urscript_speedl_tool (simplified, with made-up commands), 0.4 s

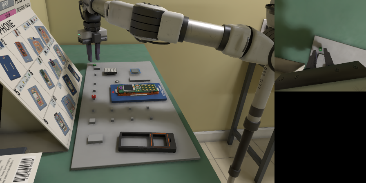R -177 336 919, -1 100 1, 80 1 60, 23. Camera 381, 1 47 88, 100 -3 0

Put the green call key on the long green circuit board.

speedl(in_tool([-0.002, -0.001, 0.039, -0.01, -0.04, -0.03]), a=5)
rq_move(201)
